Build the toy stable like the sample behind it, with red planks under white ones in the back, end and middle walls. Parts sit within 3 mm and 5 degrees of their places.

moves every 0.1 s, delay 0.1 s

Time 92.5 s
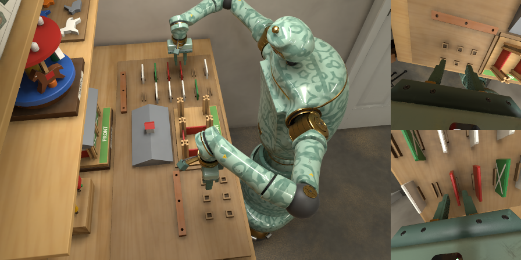C553 R481779560500600500401500489030e536721606 L509750388500600500488500599047e570709349

R501522499
R500518500
R501510500
hold
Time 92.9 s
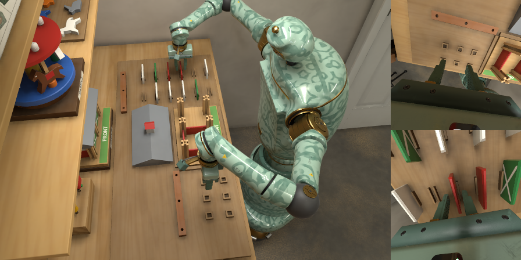C553 R481788560500600500401500489030e536724606 L509750388500600500488500599047e570709349

hold
R500499500500500500470
hold
hold
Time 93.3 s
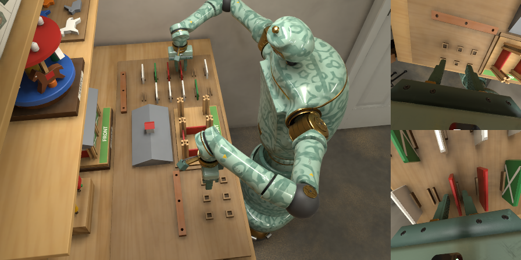C553 R481788560500600500401500489010e536724606 L509750388500600500488500599047e570709349

hold
hold
hold
R501486500
R501472498
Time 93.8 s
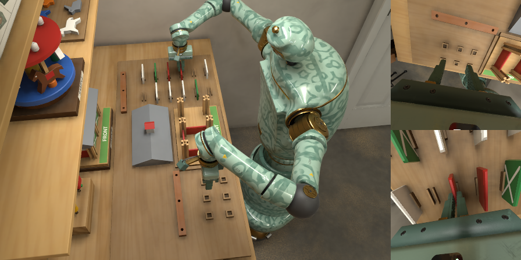C553 R481786560500600500401500489007e536724606 L509750388500600500488500599047e570709349

R501460490
R501454481
R501457469
R502465459
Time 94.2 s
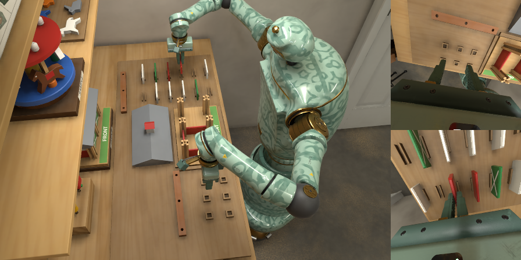C553 R481767550500600500401500489007e532717603 L509750388500600500488500599047e570709349

R502474452
R502479448
R502482447
R503483447
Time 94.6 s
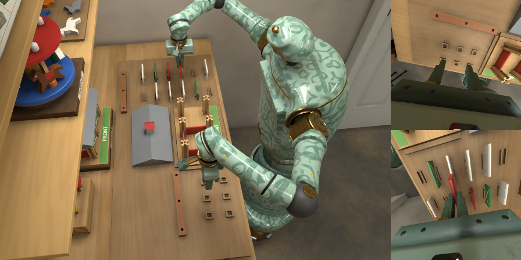C553 R482759531500600501401500490007e521710590 L509750388500600500488500599047e570709349

R503483447
R502483447
R502484447
R503484447
